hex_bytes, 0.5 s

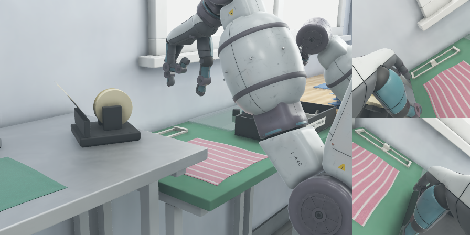R 256 277 1114, 0 100 0, -75 0 67, 83, tips 21 -14 152, 22 125 154, 8 54 93. L 21 156 913, -7 100 7, 74 10 -66, 46, tips 21 -13 152, 21 -103 153, 8 -54 93. Base. Camera 375, 0 25 97, 100 0 0

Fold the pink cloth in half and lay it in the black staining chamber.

8D88C37E77A17FD7FF60C80285880C7FB76681680080080081F7B28F982C80A7FF9D5800800800800800800800800800800800800
